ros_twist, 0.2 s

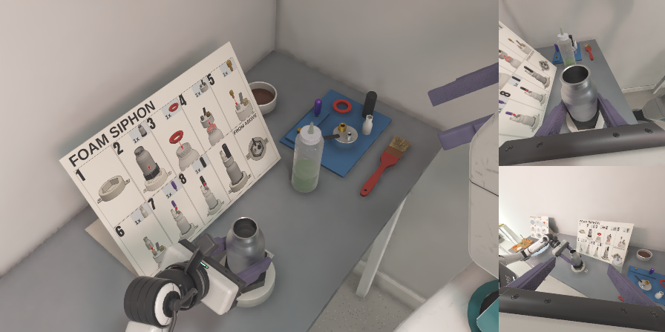R 320 -194 389, 52 68 -52, 62 -71 -32, 128. L 443 70 102, 20 -77 -61, -97 -26 0, 68. Base. Camera 77 333 909, 51 -37 -78, -60 -80 -1

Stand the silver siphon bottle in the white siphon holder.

right_twist: {linear: {x: 0.000, y: 0.000, z: 0.000}, angular: {x: 0.00, y: 0.00, z: 0.00}}
right_gripper: {position: 0.128}
left_twist: {linear: {x: -0.001, y: 0.001, z: -0.041}, angular: {x: 0.00, y: 0.00, z: 0.00}}
left_gripper: {position: 0.057}
cmd_vel: {linear: {x: 0.000, y: 0.000}, angular: {z: 0.00}}
